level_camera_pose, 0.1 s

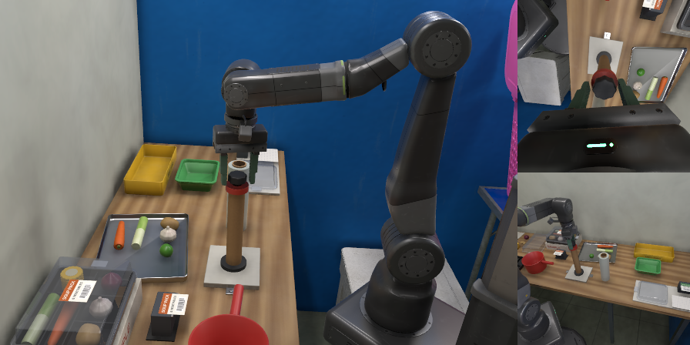R -15 510 967, 0 100 0, -98 0 -22, 53. Base. Camera 762, 3 45 89, 100 -6 0
R496627492500600500402500478053 B500500500

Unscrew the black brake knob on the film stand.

R496627492500600500404500529053
